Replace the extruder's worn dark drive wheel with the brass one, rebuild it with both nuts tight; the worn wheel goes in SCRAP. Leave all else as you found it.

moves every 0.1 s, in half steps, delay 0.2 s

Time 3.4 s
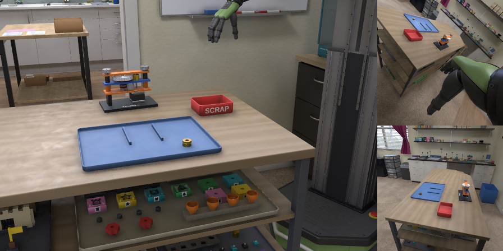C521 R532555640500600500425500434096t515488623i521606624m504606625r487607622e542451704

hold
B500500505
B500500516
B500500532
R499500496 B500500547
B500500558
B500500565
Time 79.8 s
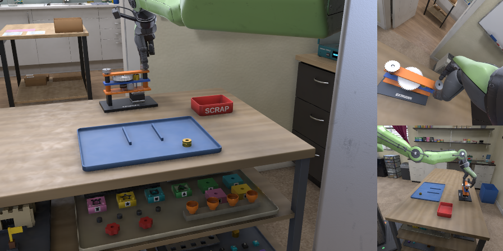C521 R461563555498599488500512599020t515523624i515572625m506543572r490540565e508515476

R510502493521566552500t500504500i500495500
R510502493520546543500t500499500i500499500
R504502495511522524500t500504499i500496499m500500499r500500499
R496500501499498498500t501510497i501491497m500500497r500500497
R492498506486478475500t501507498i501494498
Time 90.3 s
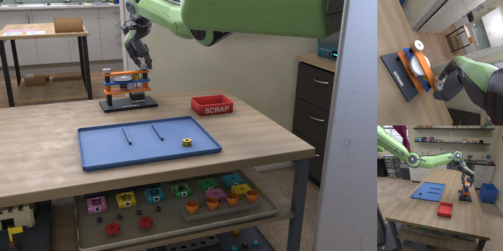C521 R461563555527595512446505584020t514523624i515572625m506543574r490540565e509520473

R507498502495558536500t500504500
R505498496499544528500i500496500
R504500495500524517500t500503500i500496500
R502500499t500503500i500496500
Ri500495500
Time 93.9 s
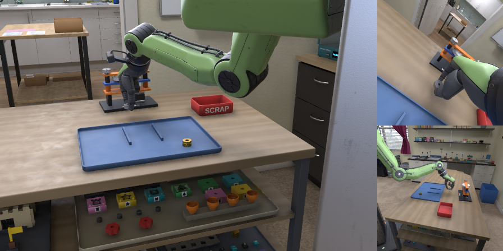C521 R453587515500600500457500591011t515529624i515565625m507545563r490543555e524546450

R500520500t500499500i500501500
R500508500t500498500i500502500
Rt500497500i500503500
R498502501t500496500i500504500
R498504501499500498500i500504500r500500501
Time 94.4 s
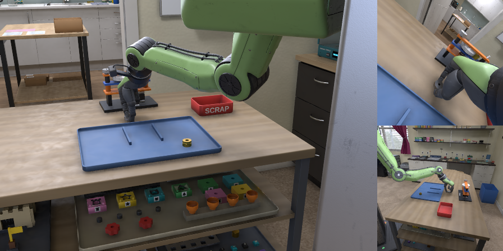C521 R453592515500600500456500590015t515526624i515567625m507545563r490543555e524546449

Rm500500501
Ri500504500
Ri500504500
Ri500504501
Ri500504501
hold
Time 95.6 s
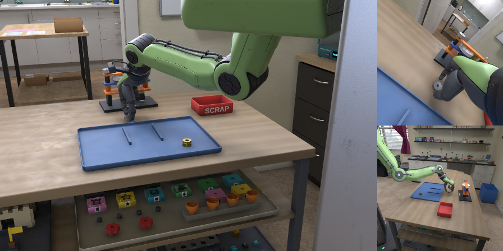C521 R453587515500600500457500590021t515523624i515573626m507545565r490543557e523546450

R476430535500506500500t500499501m499500506r500499506
R464428549499504498500m500499504
R460430557499504498500m500499503r500500502
R462428559
R463430558m500500501r500500501
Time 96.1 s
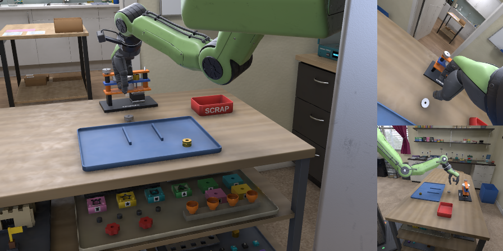C521 R445568526500600499462501593021t514522625i515572626m506543573r490540565e512536459

R463450558501496502500
R464472555503494500500
R469488546501494502500
R476496535501496502500
R487506522500496500500
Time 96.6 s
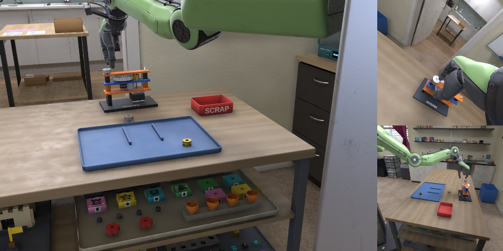C521 R435557541500600500460500591021t514522625i515572626m506543574r490540566e498520468

R496510511
R498508504
hold
hold
hold
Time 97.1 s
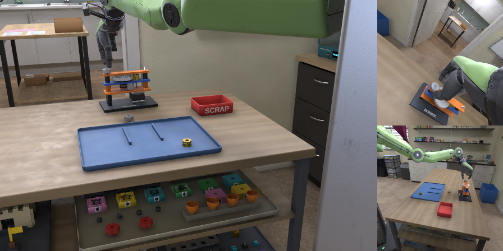C521 R433559544500600500458500591021t514522625i515572626m506543574r490540566e496515469

hold
R500504500
R500506500496500498500
R500508503493502498500
R498508504493502498500
R500510503493502498500
R500508500493504498500
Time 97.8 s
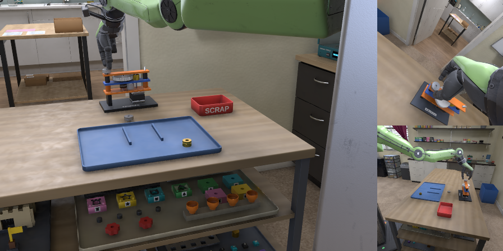C521 R434560544501600496459504591021t514522625i515572626m506543574r490540566e494513470

R500508500494504499500
R498508501494502499500
R500508500
R500506500497500500500
R500506500497502500500
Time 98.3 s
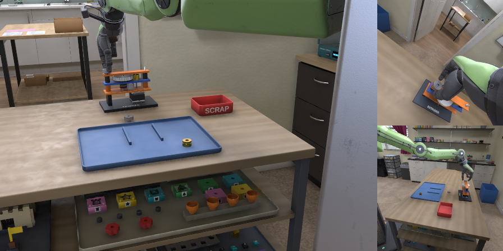C521 R433563544503599490461510591021t514522625i515572626m506543574r490540566e491506472

R498504501t501506500i500495500
R500506500t501507500i500494500
R500502500500500500500t501507500i500494500
R500502500t500503499i500497499
Rt500509497i501491497m500500499r500500499
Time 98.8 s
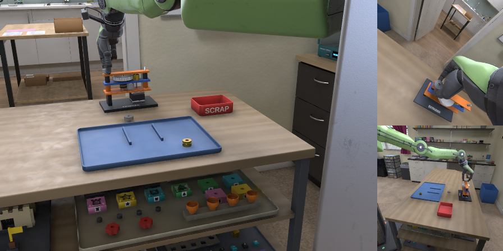C521 R433564544503599489462511592013t515527625i515567626m506543574r490540566e490503472

Rt501515495i502486495m500500497r500500497
Rt502518494i503483495
Rm500500497r500500497
R500498500500498500500t502518494m500500497r500500497
R497498500502490496500i502483495m500500497
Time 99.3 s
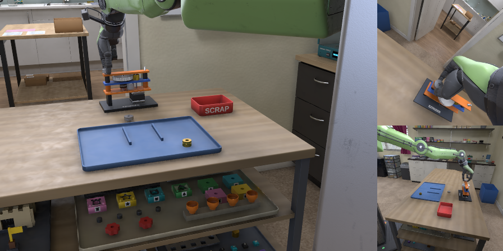C521 R434565544503599489462512592010t515529624i516565625m507543571r490540563e490503472

R496498501502482493500m500500497r500500497
R494500499504478492500t502518494m500500497r500501497
R496500498504480492500t501515496i501487496r500500498
R499498498501488494500t500505499i500496499m500500501r500500501
R500500500500496497500t499500500i500501500m500500502
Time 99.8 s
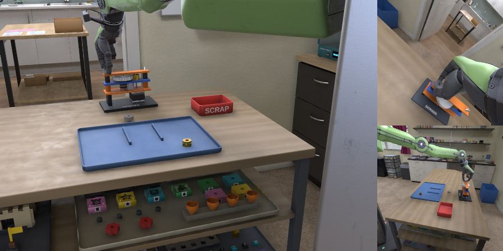C521 R433565544509599492450512586011t516528624i516564625m507544566r490541559e488499473

R500500500t499498500i501502500r500500502
R500500500500500500500t500497500i501504500
R500500500t500497500
hold
Rt500498500i500501500m500500502r500500502
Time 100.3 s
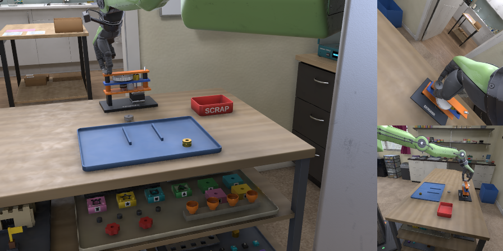C521 R433564544511599493447512584016t516525624i516568625m507544568r490540560e488497473

Ri499502500m500500504r500500503
R500498500m500500505r500500504
R502494499500502500500r500500503
R502484499500504500500t499499500r500500502
R500472497500504500500m500500501
R502466499501506502500r500500501
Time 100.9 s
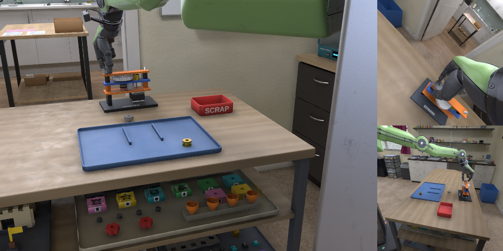C521 R433564544511599493448512585019t516523624i515571625m507543573r490540565e488498473

R502470499505510506500
R503474498507512510500
R504474495508510511500
R502478496507508510500
R502486496506506508500
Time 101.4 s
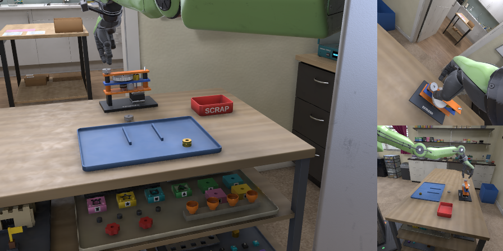C521 R433556544506600495454507589020t515522624i515571625m507543574r490540566e492509471

R502492499504504505500
hold
hold
hold
R499500498
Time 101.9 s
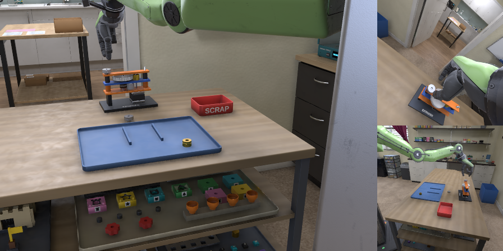C521 R434553544500600500459500591020t515522624i515571625m507543574r490540566e496515470

R499508498e500514500
R500522500e502528499
R500532500e502532499
R498524501e502526499
R500512500e500512500
hold
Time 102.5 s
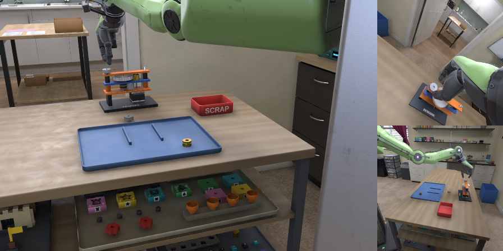C521 R434557544500600500459500591020t515522624i515571625m507543574r490540566e496519470

hold
hold
hold
R498506501
R498508501496502498500
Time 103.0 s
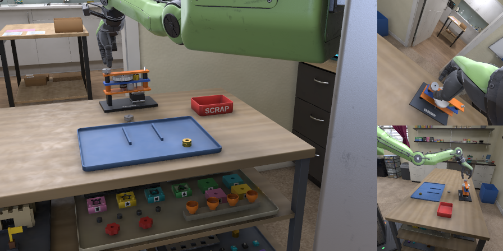C521 R434558544500600500459500591020t515522624i515571625m507543574r490540566e496521470

R498510501493502498500
R498510501490502497500
R498512501490504497500
R498510501493504498500
R500510500494502499500
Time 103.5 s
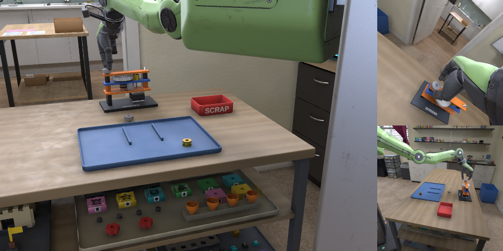C521 R434561544502600494460506592020t515522624i515571625m507543574r490540566e493515471

R500510500496502498500
R500506500497500500500
R500506500497500500500t500504500i499497500
R500504500t500505500i499496500
R500504500t500505500i500496500
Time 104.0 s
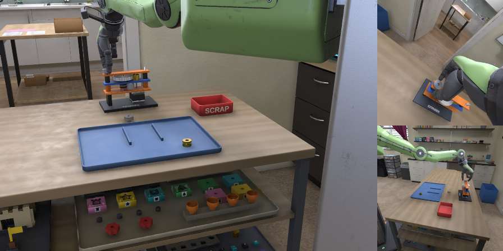C521 R434564544503599489462511592020t515522624i515571625m507543574r490540566e491512472

Rt500504500i500496500
Rt500504500i500496500
Rt500502500i500498500
Rt501508498i502492498m500500498r500500498
Rt501510497i502490497m500500497r500500497
R499500498500496497500t501510497m500500497
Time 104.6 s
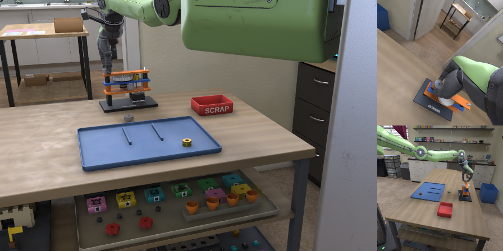C521 R434564544503599489462511592012t515528625i515567626m507543574r490540566e491511472

R496498498506472488500t501512497i501488497m500500497r500500497
R494498495515446476500m500500497r500500497
R491500492523428468500i502487497m500500497
R494502489532418466500t500512496m500500497r500500497
R495502486542416466500t500513496i502485496m500500497
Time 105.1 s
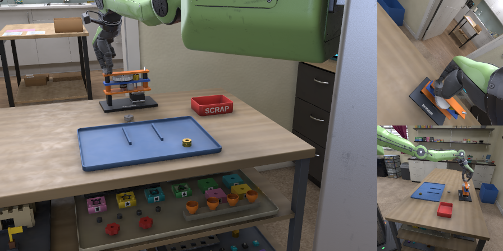C521 R433564544520598504434511574010t515530624i515566625m507543568r490540561e490511471

R498504484549420468500t501515496i503483495m500500497r500501497
R501506484552432476500t501517495i503481494m500500497
R502506486548446484500t501513496i503485495
R502504489530468490500t500504499i501495499m500500501r500499501
R501502494512488496500t500499500i500501500m500500502
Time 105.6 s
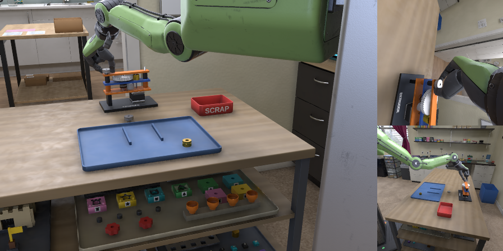C521 R433565544522576561403511522009t515531624i515566625m507544564r490541557e500532463

R499500496t500497500i500502500
R500500497499500498500t500497500i500503500
Rt501496500i500503500
R501500502500500500500t500495500i500503500m500500504r500500504
Rt500496500m499500506r500500505
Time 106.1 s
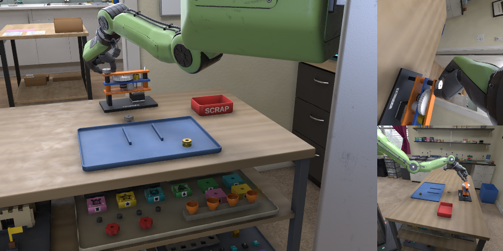C521 R433565543520572566402512517015t515527624i515570626m507544566r490540558e501535462

R500500500496504501500m499500506r500500505
R499496506476526508500m500500502r500500504
R497494510455550514500i500499500m500500502
R498492514447568522500m500500502
R498494514447578530500r500500501
